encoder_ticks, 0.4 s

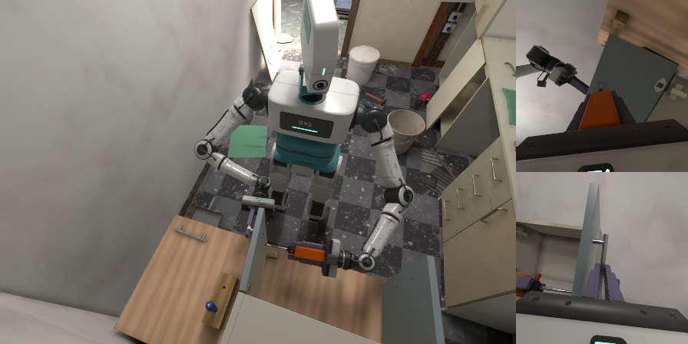R joints 55 37 -95 112 -56 -77 -74, 568 -87 260, 95 15 26, 15 -99 2, 12. L joints 44 35 -49 67 -33 63 113, 558 68 198, 13 -99 1, 86 10 -51, 42. Torso joints 395. Base. Camera 877 104 1187, -51 -23 -83, -32 94 -6
2672,2464,962,3328,1412,1172,1201,12,2546,2451,1492,2806,1671,2769,3338,42,395,0,0,2048

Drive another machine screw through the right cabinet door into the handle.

2670,2466,962,3330,1413,1181,1212,0,2551,2452,1489,2797,1671,2784,3332,32,397,0,0,2048
